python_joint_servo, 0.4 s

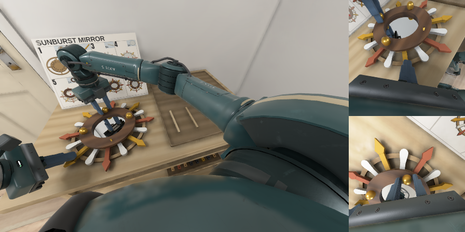R joints 85 6 -75 57 -102 100 26, 570 -35 851, 0 0 -100, 39 -92 0, 32. L joints 109 61 -123 126 -90 26 152, 422 113 836, 31 -65 -70, -94 -13 -30, 0. Torso joints 257. Base. Head -37 46. Camera 93 -49 1187, 56 -42 -72, -61 -80 0
right.servo_j([1.487, 0.113, -1.301, 0.995, -1.786, 1.738, 0.449])
right.gripper.move(0.032)
left.servo_j([1.899, 1.062, -2.142, 2.200, -1.568, 0.451, 2.652])
left.gripper.move(0.000)
torso.move(0.257)
base.move(0.000, 0.000, 0.000)
head.move(-0.650, 0.799)

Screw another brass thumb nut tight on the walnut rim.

right.servo_j([1.496, 0.115, -1.326, 0.988, -1.762, 1.723, -0.495])
left.servo_j([1.892, 1.057, -2.148, 2.197, -1.576, 0.450, 2.656])
torso.move(0.259)
